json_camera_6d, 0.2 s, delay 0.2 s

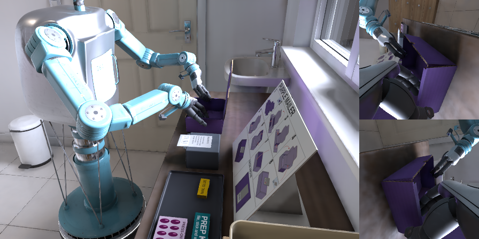R 98 3 1111, 67 69 28, 13 -48 87, 31, tips 15 21 124, 21 66 123, 5 68 123. L 134 -104 1322, 66 72 22, 18 -43 88, 33, tips 15 -21 124, 21 -66 123, 4 -72 124. Base. Camera 586, -4 -89 -46
{"right": {"position": [0.098, 0.003, 1.111], "rotation": [-0.729, 0.544, 0.416, 0.135, -0.482, 0.866], "gripper": 0.031, "thumb": [0.015, 0.021, 0.124], "index": [0.021, 0.066, 0.123], "middle": [0.005, 0.068, 0.123]}, "left": {"position": [0.134, -0.104, 1.322], "rotation": [-0.732, 0.543, 0.413, 0.181, -0.429, 0.885], "gripper": 0.033, "thumb": [0.015, -0.021, 0.124], "index": [0.021, -0.066, 0.123], "middle": [0.004, -0.072, 0.124]}, "base": [0.000, 0.000, 0.000]}

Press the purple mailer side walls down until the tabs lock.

{"right": {"position": [0.099, 0.004, 1.112], "rotation": [-0.733, 0.542, 0.411, 0.133, -0.478, 0.868], "gripper": 0.047, "thumb": [0.015, 0.015, 0.124], "index": [0.020, 0.077, 0.124], "middle": [0.004, 0.079, 0.125]}, "left": {"position": [0.134, -0.104, 1.320], "rotation": [-0.732, 0.543, 0.413, 0.181, -0.429, 0.885], "gripper": 0.047, "thumb": [0.015, -0.014, 0.124], "index": [0.021, -0.075, 0.124], "middle": [0.004, -0.079, 0.125]}, "base": [0.000, 0.000, 0.000]}
